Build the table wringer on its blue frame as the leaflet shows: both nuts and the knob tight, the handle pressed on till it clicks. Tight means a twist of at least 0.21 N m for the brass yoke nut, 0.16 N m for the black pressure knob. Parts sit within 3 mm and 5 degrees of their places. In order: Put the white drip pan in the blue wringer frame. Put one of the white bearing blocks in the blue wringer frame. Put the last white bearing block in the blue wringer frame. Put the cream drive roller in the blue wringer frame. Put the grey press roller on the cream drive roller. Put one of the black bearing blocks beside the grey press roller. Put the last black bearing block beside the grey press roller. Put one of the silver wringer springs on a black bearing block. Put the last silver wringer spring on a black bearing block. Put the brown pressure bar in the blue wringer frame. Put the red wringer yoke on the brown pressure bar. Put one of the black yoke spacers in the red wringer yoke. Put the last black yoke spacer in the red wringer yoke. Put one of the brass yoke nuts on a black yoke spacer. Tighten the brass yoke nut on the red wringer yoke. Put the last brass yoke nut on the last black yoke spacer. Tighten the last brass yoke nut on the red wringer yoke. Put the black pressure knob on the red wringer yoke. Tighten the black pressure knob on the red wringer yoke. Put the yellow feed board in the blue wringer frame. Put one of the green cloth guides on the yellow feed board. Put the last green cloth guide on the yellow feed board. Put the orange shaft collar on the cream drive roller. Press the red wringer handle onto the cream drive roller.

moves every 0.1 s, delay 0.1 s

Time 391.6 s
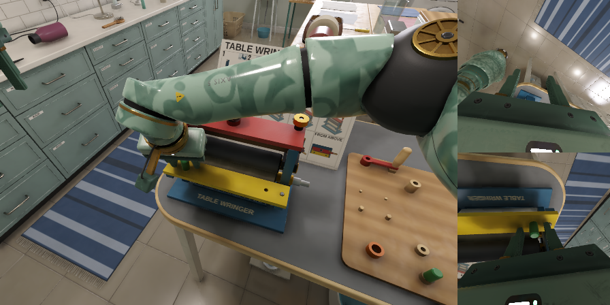C546 R479592331504592538400500508040e544523292 L400556340500600500507500600054e379517272 E507545

R500474495
R504464492500505500500
R511460489500511499500
R526471485500516499500
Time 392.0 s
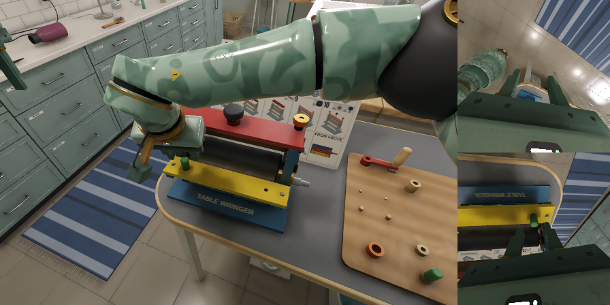C546 R480580328506592538401500514040e546513289 L400556340500600500507500600054e379517272 E507545

R541487482500519500500
R549500481499520500500
R552507481499521500500
R552511480499521500500e536500501
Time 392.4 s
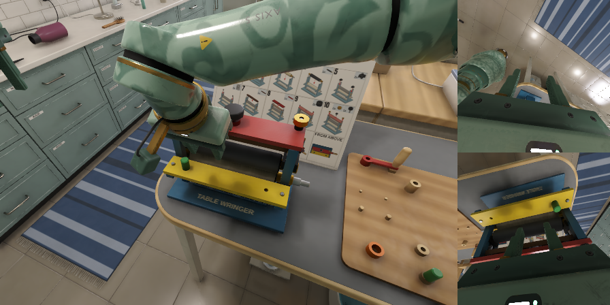C546 R498576321516592535409500541040e560507289 L400556340500600500507500600054e379517272 E507545

R551511480499520499500e537503500
R551511481499520499500
R551511481500521499500
R551511480500521499500
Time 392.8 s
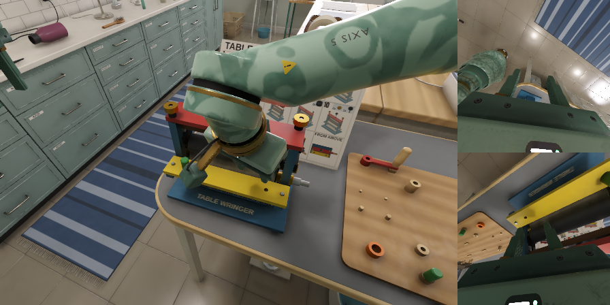C546 R520580312525592528425500566040e577508288 L400556340500600500507500600054e379517272 E507545

R551511480499520500500
R551511480499521500500
R551511480500521499500
R551511480500520499500
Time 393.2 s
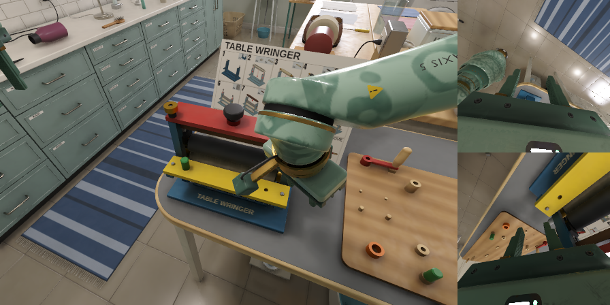C546 R542585304532593519449500586040e594510283 L400556340500600500507500600054e379517272 E507545

R550511480499520499500
R550511479499521500500
R550511479500521500500
R550511479500520499500
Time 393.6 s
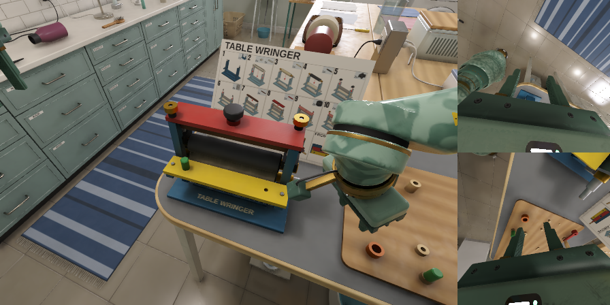C546 R565590295536593508478500598040e612514272 L400556340500600500507500600054e379517272 E507545

R549511479499520499500
R549511480500520499500
R549511480500521499500
R546513480500520499500
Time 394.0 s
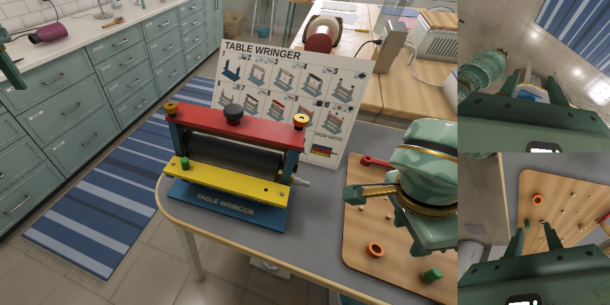C546 R586595287537593497508500600040e628520256 L400556340500600500507500600054e379517272 E507545

R541516483500518499500e525525463
R530519487500515499500e516526473
R518520491500511499500
R509513495500506499500
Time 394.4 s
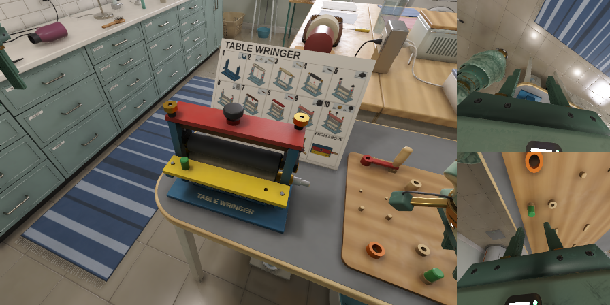C546 R601602280535593488533500594040e635528243 L400555339500600500507500600054e379516272 E507545

R503505498
R500500500500501500500
hold
hold
